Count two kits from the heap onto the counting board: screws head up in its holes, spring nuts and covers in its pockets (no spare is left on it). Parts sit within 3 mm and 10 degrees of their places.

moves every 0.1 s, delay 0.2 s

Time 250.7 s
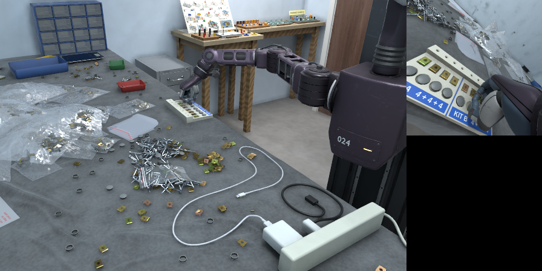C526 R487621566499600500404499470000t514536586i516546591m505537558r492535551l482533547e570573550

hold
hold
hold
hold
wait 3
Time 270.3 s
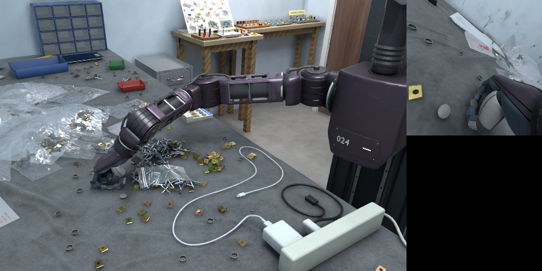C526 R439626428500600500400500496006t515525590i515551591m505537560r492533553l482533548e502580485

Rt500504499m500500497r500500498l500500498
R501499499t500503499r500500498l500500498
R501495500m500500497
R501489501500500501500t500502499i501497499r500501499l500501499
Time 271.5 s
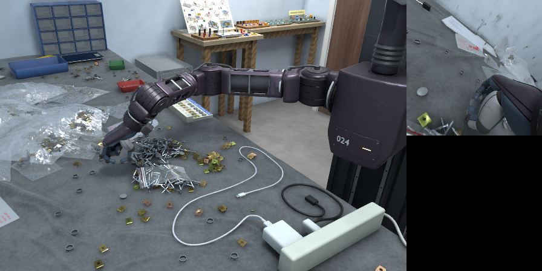C526 R446614448499600499400499494006t515525590i515551591m505537557r491535551l482534546e507575504

R518500558500498499500t500502499
R518499558500498499500
R518499559
R518499558500498500500
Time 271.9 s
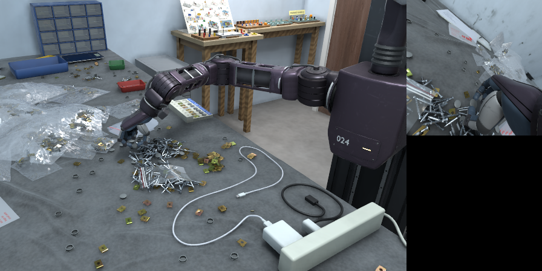C526 R453614471499600500400499491006t514525590i515551591m505537557r491535551l482534547e519573523

R518500559e540494538
R518500559500498500500
R518500558
R518499558500498499500
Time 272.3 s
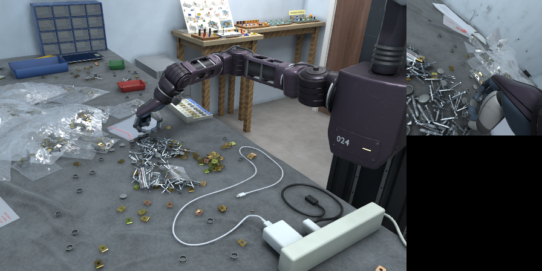C526 R460614493499600500401499489006t514525590i515551591m505537557r491535551l482534547e534570537

R518499558e539496521
R518499558500498500500
R517500558
R518500559501498500500
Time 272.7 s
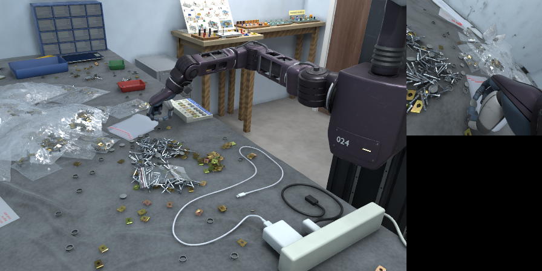C526 R467614515499600499401499487006t514525590i515551591m505537557r491535551l482534547e550568545

R517499558
R517500557e525505507
R517500557500498500500e523511506
R518500557
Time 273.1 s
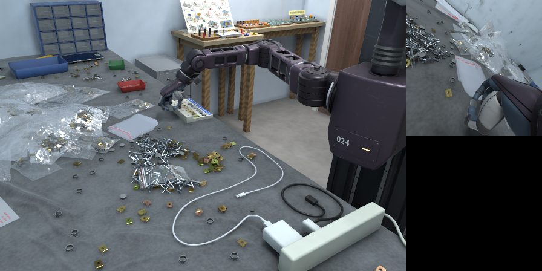C526 R474614537499600500401499485006t514525590i515551591m505537557r491535551l482534547e562568549

R518499558500498500500
R517501556501498499500
R515502551
R513505544501498500500
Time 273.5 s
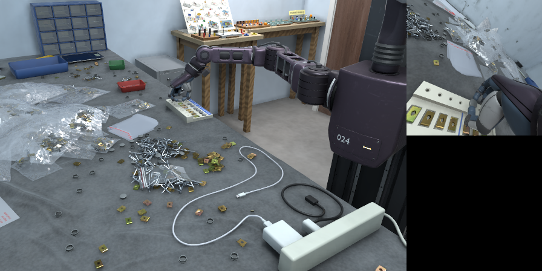C526 R480614557499600499401499483006t514525590i515551591m505537557r491535551l482534547e568572550

R510508532501498500500
R507511522501498500500
R504512512
R501511505501499500500
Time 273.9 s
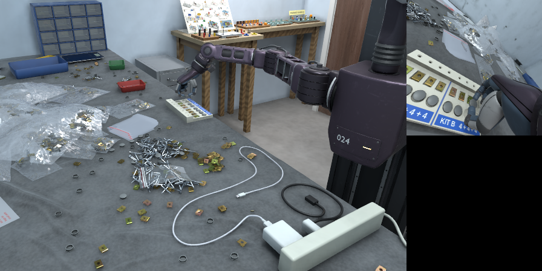C526 R485617571499600500402499480006t514525590i515551591m505537557r491535551l482534547e568575550

hold
R500502499
hold
hold
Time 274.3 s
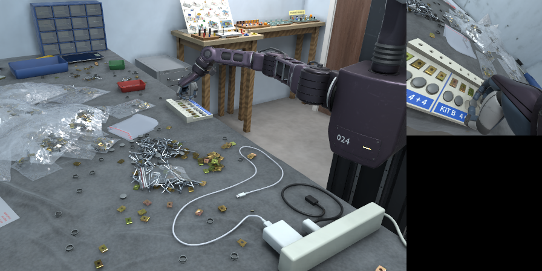C526 R485620572499600500402500480006t514525590i515551591m505537557r491535551l482534547e567577550

hold
hold
R499500497
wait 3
R500502499
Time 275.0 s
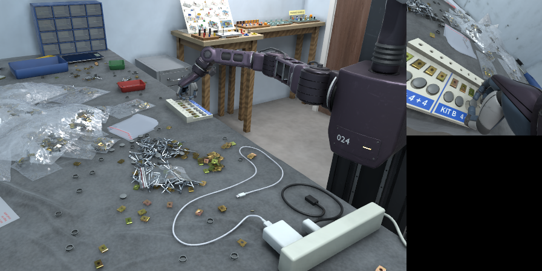C526 R485620572500600500402500480006t514525590i515551591m505537557r491535551l482534547e567577550

R500505499
R500507499
R500505499
R500503499
hold
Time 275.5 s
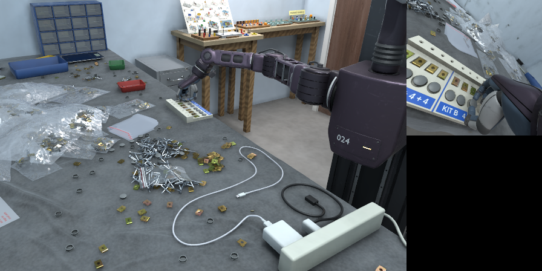C526 R485622572500600500402500480006t514525590i515551591m505537557r491535551l482534547e567578550

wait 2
Rt500501500i500499500
R500499499t499500500i500499500
Rt500498500i500502500
Rt500495501i500504500
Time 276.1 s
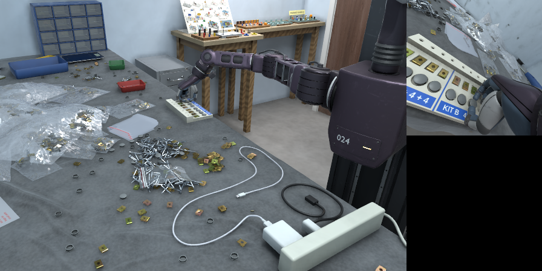C526 R485623572500600500402500480006t514525591i515551592m505537557r491535551l482534547e567578550

Rt500496500i500504500
Rt500498500i499504500m500500501r500500501l500500501
Rm500500503r500500502l500499502
Rt500501500m500500504
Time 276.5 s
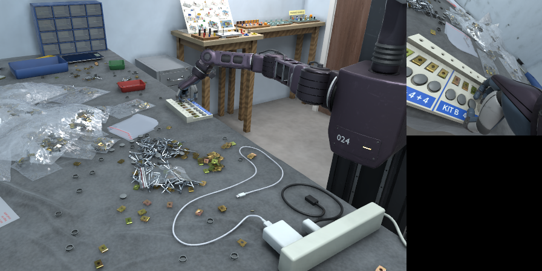C526 R485622572500600500402500480013t514521591i515555592m505537558r491535551l482534547e567578550

R500499499i500501500r500500502l501499502
R500498499m500500502
R500494498l501500501
R500490497500500499500r500500501l500500501
